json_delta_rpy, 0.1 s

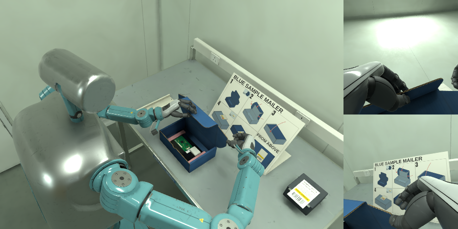R 580 -208 216, 1 82 -58, 100 -1 0, 24, tips 15 27 124, 21 66 125, 4 66 125. L 532 -8 239, 74 -59 -34, -41 1 -91, 1, tips 15 -39 124, 23 -53 125, 5 -56 126. Base. Camera -35 -616 1093, 41 55 -72, 80 -59 0

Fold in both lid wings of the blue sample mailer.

{"left": {"position": {"x": -1.7, "y": -0.2, "z": -1.5}, "grip": 0.03, "thumb": {"thumb_x": -0.7, "thumb_y": 0.9, "thumb_z": 0.1}, "middle": {"middle_x": 0.1, "middle_y": -1.6, "middle_z": 0.5}}}
